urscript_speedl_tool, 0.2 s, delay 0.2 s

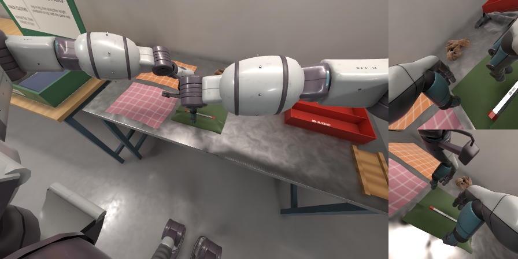R 17 502 428, 0 100 2, 33 -2 95, 91, tips 21 2 153, 30 114 154, 5 114 154. L -39 529 591, 1 100 1, -60 1 -80, 45, tips 22 -25 153, 30 -91 155, 6 -91 154. Base. Head 24 57. Camera 584, 0 84 54, 100 0 0

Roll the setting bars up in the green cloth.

speedl(in_tool([-0.001, 0.000, 0.074, -0.03, 0.00, -0.02]), a=5) # right
rq_move(60) # right
set_thumb([0.000, 0.000, 0.000]) # right
set_index([0.000, 0.000, 0.000]) # right
set_middle([0.000, 0.000, 0.000]) # right
speedl(in_tool([0.017, -0.010, 0.046, 0.00, 0.02, 0.00]), a=5) # left
rq_move(158) # left
set_thumb([0.000, 0.000, 0.000]) # left
set_index([0.000, 0.000, 0.000]) # left
set_middle([0.000, 0.000, 0.000]) # left
set_base([0.000, 0.000, 0.00])
set_head([0.00, 0.00])
